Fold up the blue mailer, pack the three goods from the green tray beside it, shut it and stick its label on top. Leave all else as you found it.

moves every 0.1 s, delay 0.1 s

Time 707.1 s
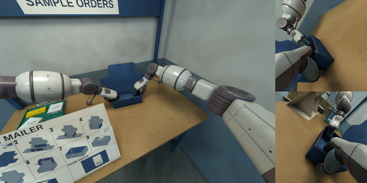C539 R505632400497599510405500469016t522543652i530580654m506580654e597569320 L449635382491594534403500474003t521451652i528427652m507428653e354534290 E503540

Rt500493501
Rt500497500m500499500
Rt500504500i500498499m501500500
R500500501
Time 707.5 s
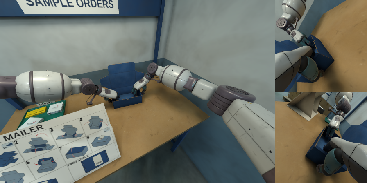C539 R505632400497599510405500469023t522537653i530580655m505580655e597569320 L449635382491594534403500474003t521451652i528427652m507428653e354534290 E503540

hold
Rt500504500i500499500
Rt500504500
Rt500504500
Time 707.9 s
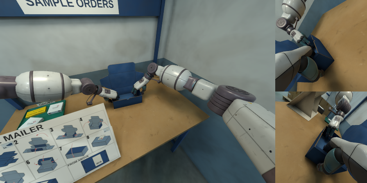C539 R505631400497599510405500469017t522542653i530580655m506580655e597569320 L449635382491594534403500474003t521451652i528427652m507428653e354534290 E503540

Rt500501500
Rt501510496i500491497m500496498
Rt502521492i500483495m500492497
Rt503530487i500478492m500489496
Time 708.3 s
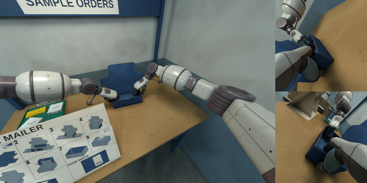C539 R505631400497599510405500469010t522547652i530576654m506577653e597569320 L449635382491594534403500474003t521451652i528427652m507428653e354534290 E503540

R499502500
R498504500
R498506500
R497507500
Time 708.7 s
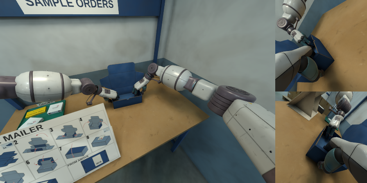C539 R506632400497599510405500469003t522550651i531573653m506574652e597569319 L449635382491594534403500474003t521451652i528427652m507428653e354534290 E503540

R497508500
hold
hold
R498507499503500500500 L500505501t502486495i500507497m500504498
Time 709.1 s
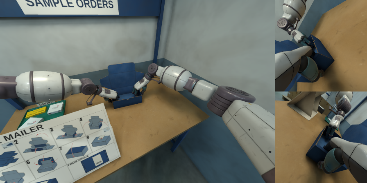C539 R506632401497599510405500469003t522550651i531573653m506574652e596569320 L449635382491594534403500474003t521451652i528427652m507428653e354534290 E503540

R498507498506500502500e513502494 L500504501t501500500i500501500m500501500
R498507498508500502500 L500502501t500501500i500499500m500499500
R498506498508499502500 L500499501499500500500
R498506497508499503500 L500487501498499499500t500500499i500499500m500499500
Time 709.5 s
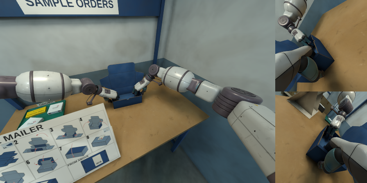C539 R506632400494598520405501469003t522550651i531573653m506574653e602570317 L449635382491594533403500474007t521454652i528426652m507427653e353534290 E503540

R498506497508500503500 L499474502496498499500i500499500m500499500
R500505497508500503500 L500465502495498499500t500504499i500495500m500495500
R500505497508500502500 L501464501495498499500t500513500i501487501m500489500e498486496
L502465502495497498500t500519500i501481501m499485500e499485497
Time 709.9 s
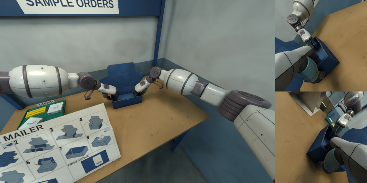C539 R505633400490595530405500469003t521550651i531573653m506575653e608572313 L449623382491596527404500471019t521459652i528419653m507421653e353531288 E503540

L505465502496496498500t500519501i502478501m499487501e500485499
L514468500498493497500t500514501i501485501m499491501e502487501
L525469499500491496500t500508501i500496501e506483504
R500504500501499500500 L531469499501489496500t500502500i500504500e508482507
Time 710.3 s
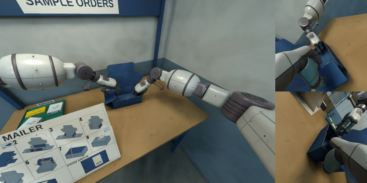C540 R505632399490594532405500470003t521550651i531573653m506574653e609572313 L455608382494597524407503463056t521479653i530398655m506408654e354523288 E503540

L530474498501489497500t500499500e509485508
Rt505524490m500493497 L520482500501493497500t500498500i500504500e506489505
R500505499500500500500 L507496499i500503500
Li500503500
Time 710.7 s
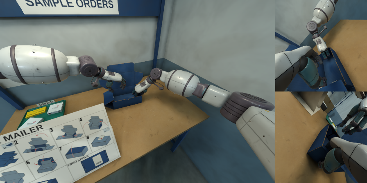C539 R505633400489594532405500469003t521550651i531573653m506574653e609572313 L463601381494597524412507453052t521478653i530404655m506407655e356520290 E503540

hold
Li500502500
Li500501500
L500501501
hold
L500501501
L500501501
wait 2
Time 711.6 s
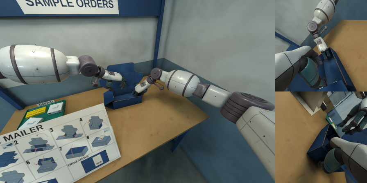C539 R505633400489594532405500469003t521550651i531573653m506574653e609572313 L463601381495597524412507454051t521478653i530407654m506407655e356520290 E503540

Lt500500501i500498501m500501500
Lt500508502i498489502m500510496
Lt500521502i495477502m501527476
Lt501527500i493474499m502536452
Rt506524490m501492496 Lt501527497i494476496m503526446
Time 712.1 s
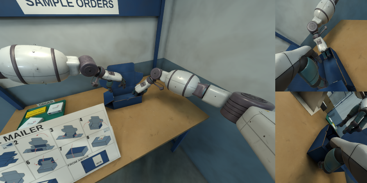C539 R505633400489594532405500469003t521550651i531573653m506574653e609572313 L463601381495597524412507454067t521497655i525385657m507435630e356520290 E503540

Lm502510466
hold
Lm500500496
hold
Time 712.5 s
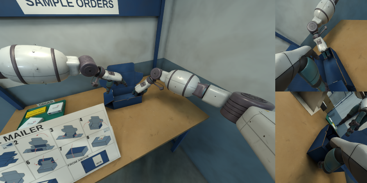C540 R505633400489594532405500469003t522550651i531573653m506574653e609572313 L463601381495597524412507454085t522513652i522371653m509445594e356520290 E503540

L502501503t500497501i500503501
L507503508501500499500t499494501i499506502
L511505512502501498500t499491501i499509501
L512506513502501498500t500489501i500510501
L511506513501501498500t500489500i500510500
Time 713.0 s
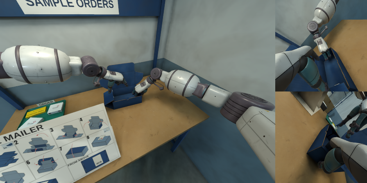C540 R505633400489594532405500469003t522550651i531573653m506574653e609572313 L466602385497597526411509454072t521505653i521380656m508445593e359521294 E503540

L511505512501501498500t500489500
L511505513502501497500t500491500i500506499
L511505512t500491499i500507499e509503510
L511505513502501498500t500491494i500510496e510501510
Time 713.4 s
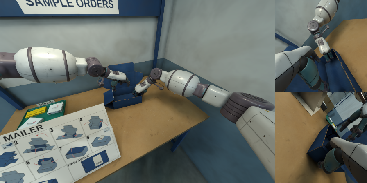C539 R505633400489594532405500469003t522550651i531573653m506574653e609572313 L471605390500596527411513456055t521493654i521390655m508445593e362523298 E503540

L512504513502501498500t501490489i501510491
L511506513502501497500t502491484i502510486
L512505513t502495489i503509484
L511506512501501497500t501495490i501503492
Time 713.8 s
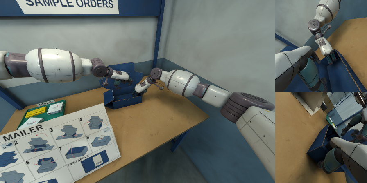C540 R505632400489594532405500469003t522550651i531573653m507574653e609572313 L476606395503595530411516457034t523479640i523404643m508445593e366524302 E503540

L511505513502501497500t501496495i501503495
L511506513502501498500t500494496i499500503m500500499
L512505513502501498500t500500499i500501498
L511505512501501498500t499501502i500501499e509503508
